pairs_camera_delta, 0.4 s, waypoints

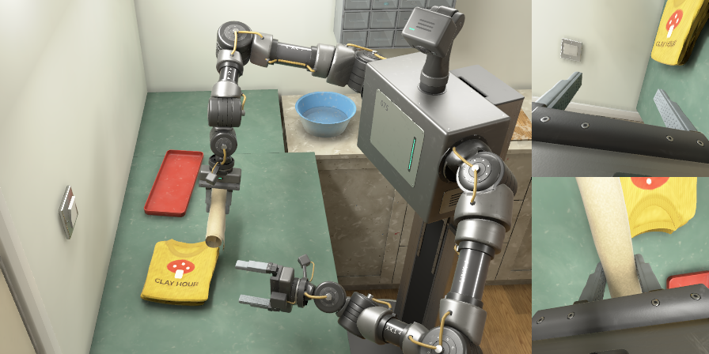R -134 87 1650, -10 89 45, -99 -9 -5, 42. L -54 250 1393, -97 -12 21, 4 78 62, 110. Base. Camera 1233, 0 -78 -63

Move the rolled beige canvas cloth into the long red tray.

R: position x=-78 y=-85 z=+104 rotation rx=+0.2 ry=+2.6 rz=+1.8 grip=-22 | L: position x=+0 y=+0 z=+0 | base forward=+0 left=+0 turn_left=+0.0
